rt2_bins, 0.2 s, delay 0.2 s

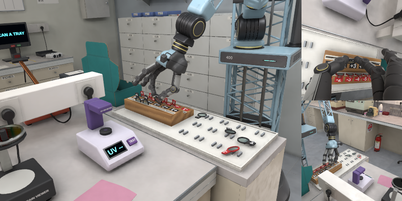R 740 -99 127, 35 -31 -88, 4 -94 35, 13, tips 0 -20 175, 30 95 176, 0 17 178, -30 94 176. Camera 1427 468 430, -70 -62 -35, -65 76 -5

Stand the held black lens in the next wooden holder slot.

0 123 119 129 133 98 124 254 128 128 128 128 128 128 128 128 128 128 128 128
